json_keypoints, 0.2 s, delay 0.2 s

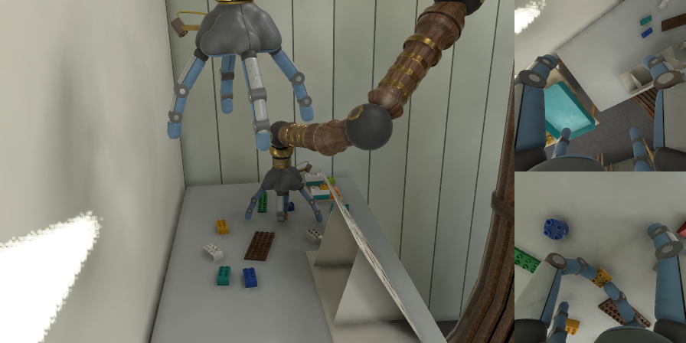R 494 -486 26, 0 0 -100, 45 90 0, 25, tips 0 -22 163, 117 0 177, 0 23 163, -117 0 177. L 773 153 551, 0 0 -100, 0 -100 0, 195, tips 0 110 179, 110 0 179, 0 -110 179, -110 0 179. Camera 964 912 769, -25 -90 -37, -96 28 -5
{"right": {"points": [494.1, -485.7, 146.3, 484.1, -506.1, 26.3, 504.1, -466.0, 26.2], "thumb": [0.0, -21.5, 162.6], "index": [116.5, 0.0, 176.6], "middle": [0.4, 22.9, 162.8], "ring": [-117.0, 0.0, 176.6]}, "left": {"points": [773.4, 152.8, 670.8, 773.2, 45.1, 550.8, 773.1, 260.5, 550.8], "thumb": [0.0, 109.7, 178.8], "index": [109.8, 0.0, 178.8], "middle": [0.0, -109.7, 178.9], "ring": [-109.8, 0.0, 178.8]}}

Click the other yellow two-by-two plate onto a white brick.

{"right": {"points": [493.1, -487.0, 154.6, 486.4, -500.8, 34.7, 499.9, -473.8, 34.6], "thumb": [0.0, -10.5, 155.8], "index": [120.5, 0.0, 174.6], "middle": [0.3, 6.8, 151.7], "ring": [-121.0, 0.0, 174.6]}, "left": {"points": [773.3, 152.8, 670.9, 773.0, 45.0, 550.9, 773.0, 260.4, 550.9]}}
